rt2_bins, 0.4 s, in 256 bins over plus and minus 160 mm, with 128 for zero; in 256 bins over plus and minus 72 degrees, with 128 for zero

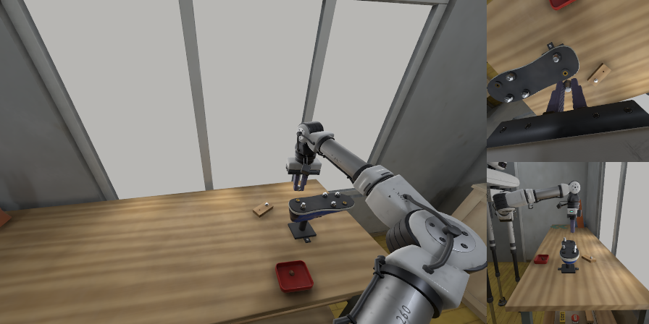R 808 -73 229, 1 -1 -100, -18 98 -1, 15. Base. Camera 258 20 629, 85 20 -49, 23 -97 0

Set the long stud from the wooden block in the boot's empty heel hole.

0 127 124 126 128 128 129 235 128 128 128
